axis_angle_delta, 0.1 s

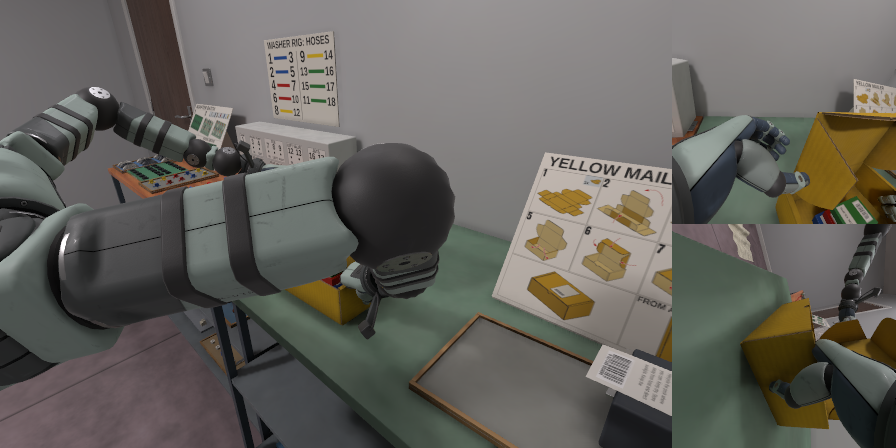R 521 -118 879, 41 23 -88, -10 97 21, 3, tips 11 32 103, 17 47 105, 4 48 105, -11 50 102. L 585 145 1021, 6 -88 -47, -100 -6 -1, 39, tips 12 -10 104, 17 -63 103, 3 -60 104, -10 -58 101. Base. Camera 110 -563 1317, 57 71 -41, 76 -65 -6

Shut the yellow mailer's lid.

right position: 0.0 -0.2 -1.9; rotation: -0.50 0.85 -0.17 1.0; gripper: 0.0; thumb: 0.8 3.8 -2.5; index: -0.1 -2.5 -1.5; middle: 0.0 -1.3 -0.7; ring: 0.1 -0.8 -0.3
left position: 0.3 0.1 3.9; rotation: 0.17 0.98 -0.06 8.6; gripper: 5.6; thumb: 0.0 0.8 0.1; index: 0.1 -0.8 0.3; middle: 0.0 -1.1 0.1; ring: 0.0 -1.3 0.1
base: 0.0 0.0 0.0
